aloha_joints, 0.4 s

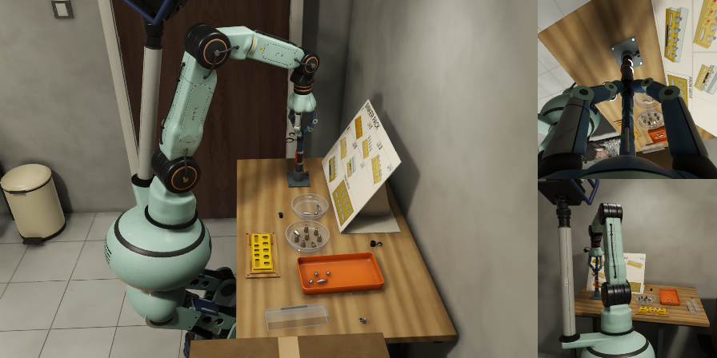R joints -12 2 101 -2 65 83, 409 82 202, 0 0 -100, 34 -94 0, 13, tips 0 -15 146, 13 6 146, -12 8 145. Torso joints 161. Base. Camera -214 -1216 987, 30 77 -56, 93 -36 0
[-0.205, 0.043, 1.764, -0.039, 1.142, 1.446, 0.09, 0.000, -0.015, 0.146, 0.013, 0.006, 0.146, -0.012, 0.008, 0.145, 0.161, 0.000, 0.000, 0.000]

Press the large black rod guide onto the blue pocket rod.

[-0.207, 0.027, 1.724, -0.038, 1.198, 1.447, 0.17, 0.000, -0.020, 0.146, 0.017, 0.009, 0.145, -0.016, 0.010, 0.145, 0.161, 0.000, 0.000, 0.000]
